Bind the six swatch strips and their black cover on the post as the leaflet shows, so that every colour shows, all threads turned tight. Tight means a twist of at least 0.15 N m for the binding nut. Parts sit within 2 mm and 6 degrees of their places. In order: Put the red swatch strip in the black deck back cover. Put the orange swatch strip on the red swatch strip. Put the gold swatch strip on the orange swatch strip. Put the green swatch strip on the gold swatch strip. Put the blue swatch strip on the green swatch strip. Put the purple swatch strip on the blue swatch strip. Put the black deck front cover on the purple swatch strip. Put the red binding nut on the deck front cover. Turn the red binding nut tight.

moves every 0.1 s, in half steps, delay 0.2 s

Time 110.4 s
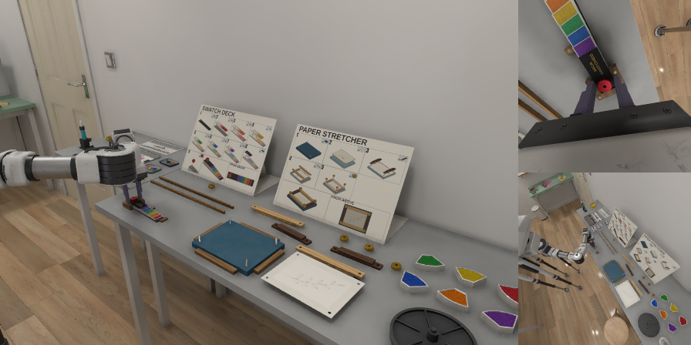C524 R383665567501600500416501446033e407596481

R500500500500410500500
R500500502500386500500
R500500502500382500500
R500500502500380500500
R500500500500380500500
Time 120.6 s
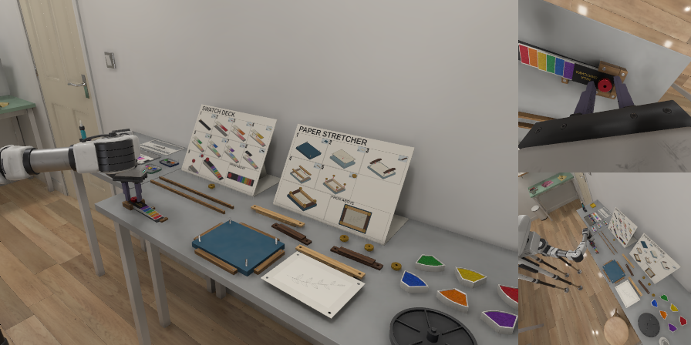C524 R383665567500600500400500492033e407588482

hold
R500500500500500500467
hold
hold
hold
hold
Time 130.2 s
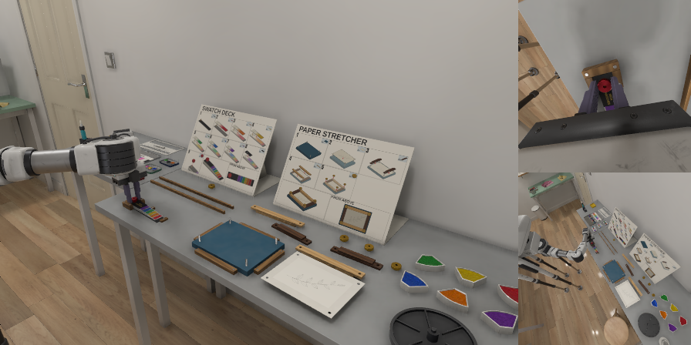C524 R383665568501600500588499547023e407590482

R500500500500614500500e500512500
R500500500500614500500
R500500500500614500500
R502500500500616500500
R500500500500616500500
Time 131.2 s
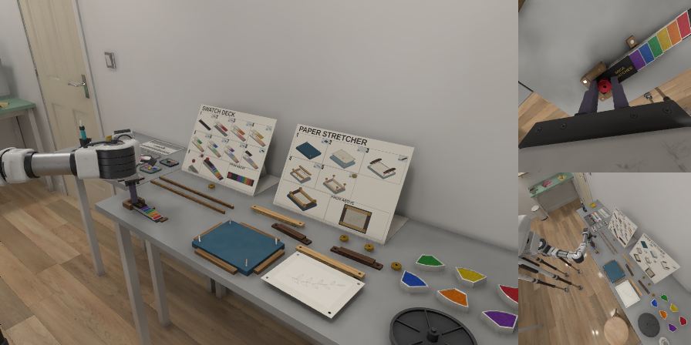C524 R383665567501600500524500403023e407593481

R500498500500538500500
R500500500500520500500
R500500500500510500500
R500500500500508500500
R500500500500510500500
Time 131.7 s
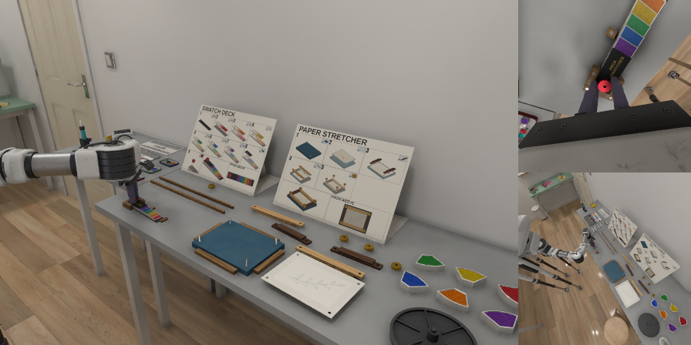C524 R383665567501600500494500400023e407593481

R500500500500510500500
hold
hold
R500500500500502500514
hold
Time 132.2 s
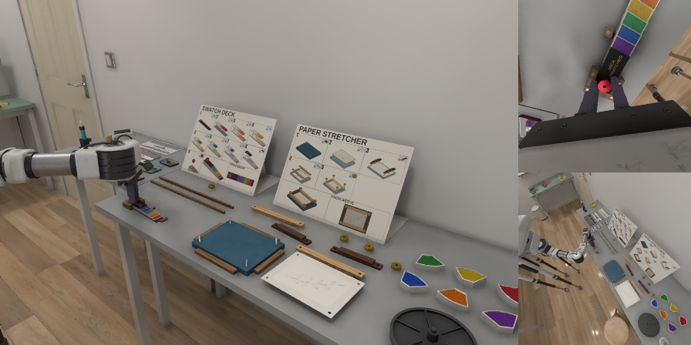C524 R383665567501600500489500401024e407593481

hold
hold
hold
hold
R500498500500500500522
R500490500
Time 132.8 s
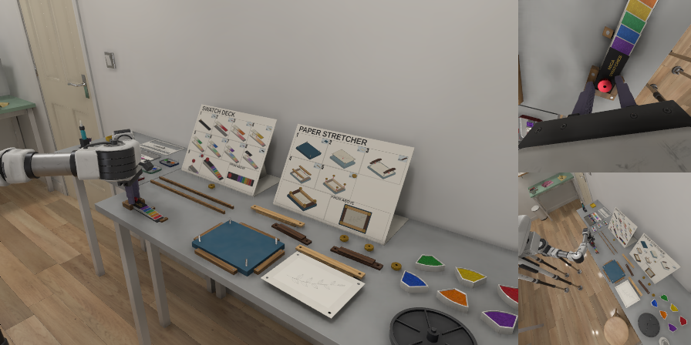C524 R383665567501600500489500401044e407593481

R500478500
R500460498
R498442496e500478494
R496424492
R491414489
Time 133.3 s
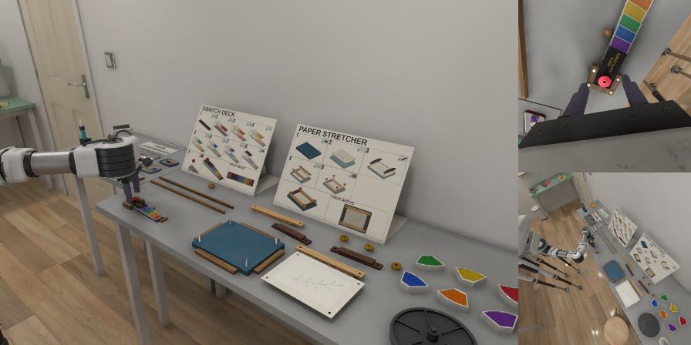C524 R383658567501600500489500401060e407590480

R489418487
R489432485
R491452489
R496468492
R498486496
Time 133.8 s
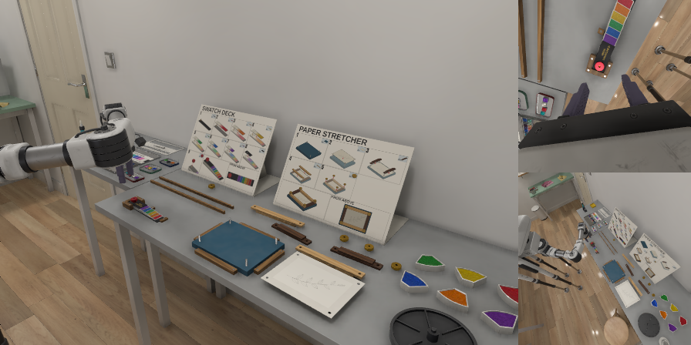C524 R380639564501600500489500401060e406581477

R500496498
hold
hold
hold
hold
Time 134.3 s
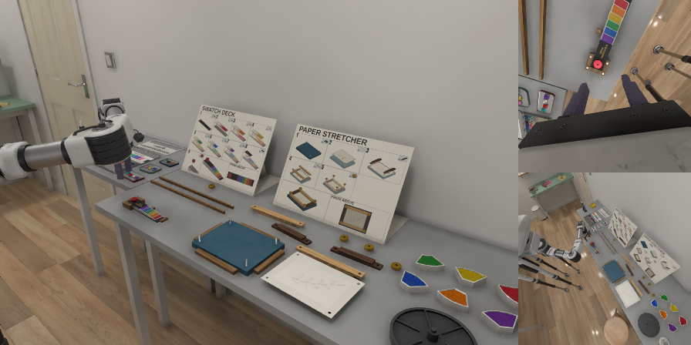C524 R380638563501600500489500401060e406580477

hold
hold
hold
hold
hold
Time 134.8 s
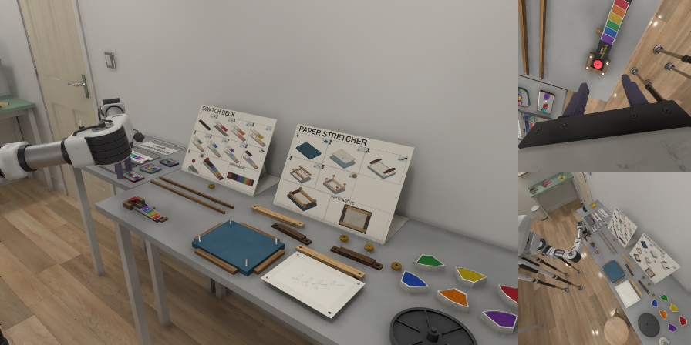C524 R380638563501600500489500401060e406580477

done
